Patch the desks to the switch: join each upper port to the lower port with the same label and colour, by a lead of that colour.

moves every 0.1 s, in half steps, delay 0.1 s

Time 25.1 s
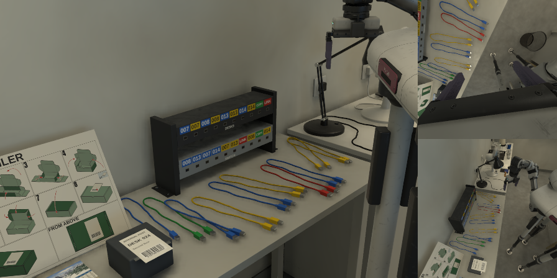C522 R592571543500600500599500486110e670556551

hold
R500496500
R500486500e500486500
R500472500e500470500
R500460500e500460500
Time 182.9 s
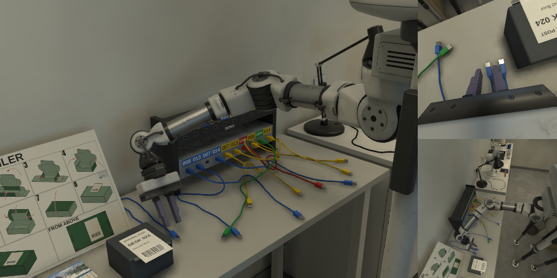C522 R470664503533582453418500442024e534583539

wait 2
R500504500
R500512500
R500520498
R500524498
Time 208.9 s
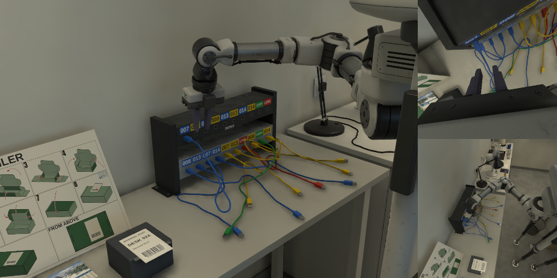C522 R492614552492598518593501536024e585562558

R530490474496564503500
R530492474497562505500
R532494474499562504500e508494499
R532496474498564502500
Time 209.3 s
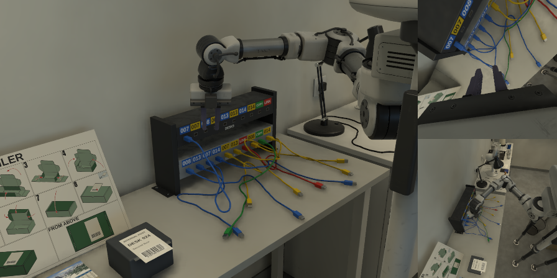C522 R499612546498598519599505489024e587559557

R530498474498564502500
R528498473499564504500
R527498471501564504500
R525500469501564504500
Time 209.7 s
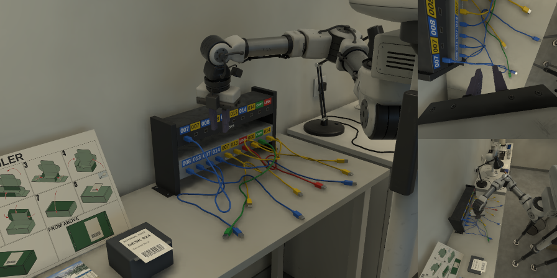C522 R505611540504598518583507444024e589556557

R522502466500562502500
R518504462500562502500
R512506461501564504500
R507506460503564504500
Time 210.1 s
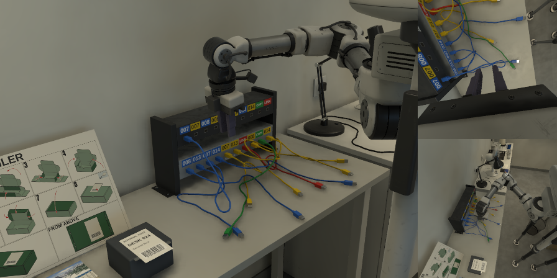C522 R510612532510598515549509413024e587554556

R503506461502564502500
R501508459502564502500
R499510460502562502500e475494496
R497512462502562502500e475496496
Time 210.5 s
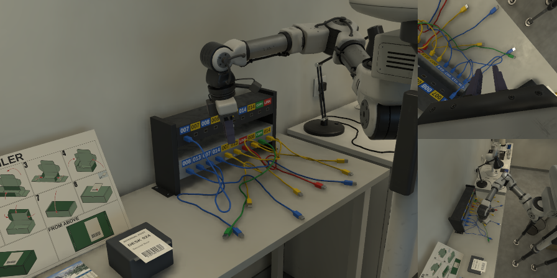C522 R510613524514598512503512401024e582551555

R497512462502564502500e477494496
R495514462504564501500
R496518464504564501500
R494522467504564499500
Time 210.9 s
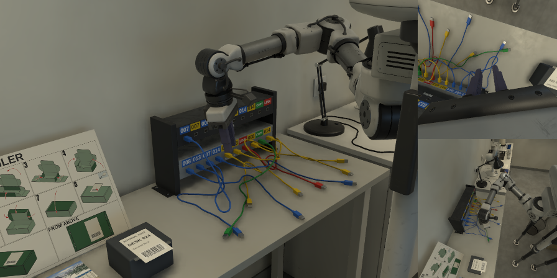C522 R510616515518598507457514411024e577549554

R495526468502564500500
R493528473502562500500
R496532476502562500500
R495534481504564499500
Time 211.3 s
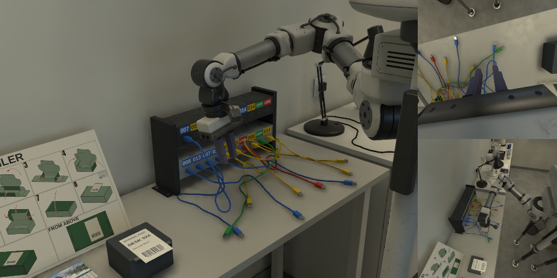C522 R508622509520598500422516440024e573549553

R497536482504564497500
R498538486502562498500
R498538490502562498500
R499538492502564498500e503516506
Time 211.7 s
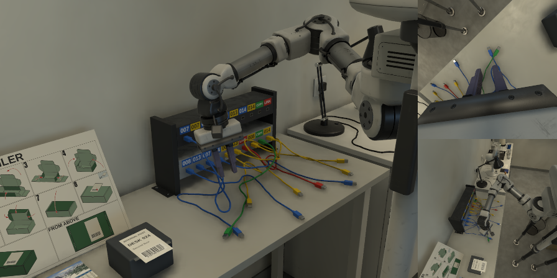C522 R508630506520598492403519483024e572550553

R499540494502564498500
R499548496502562498500
R499556496501560496500
R499570496501546494500
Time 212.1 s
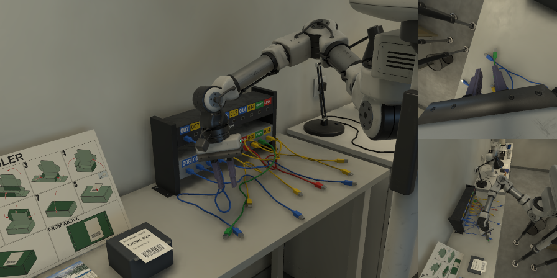C522 R508640504517597485407521529024e572554554

R498586498499524496500
R498584500499508496500
R500564500
R500544500
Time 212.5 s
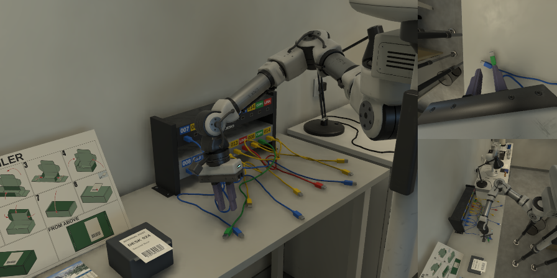C522 R507658504518597481414525544024e567562555

R500532500
R502524500
R500518500
R500512500
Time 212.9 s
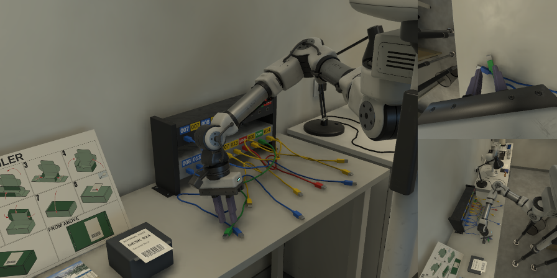C522 R508664504518597482414525544024e566566555

hold
hold
hold
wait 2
R500502500498500502500
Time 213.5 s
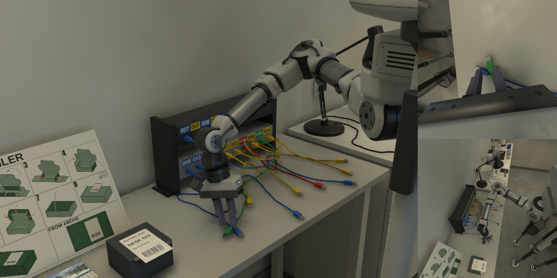C522 R507665504518597482414524544024e566566555

R500504500494502503500
R500510500489502506500
R500516500485502507500
R500518502487502506500
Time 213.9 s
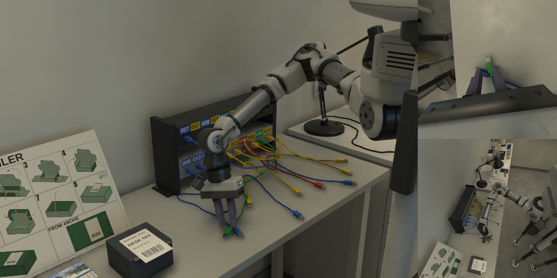C522 R507667504514596475413524543024e570570556

R500518500
R500514500
R500510498498500500500
hold
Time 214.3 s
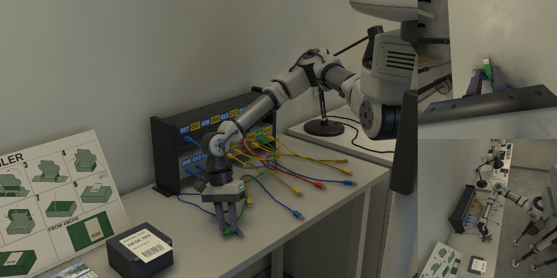C522 R507670503512595471413524543024e571573557

hold
hold
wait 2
R500502500500500500476
hold
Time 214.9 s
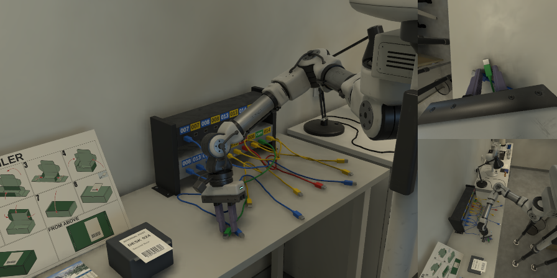C522 R507670503512595471413525543024e572573557

hold
hold
hold
hold
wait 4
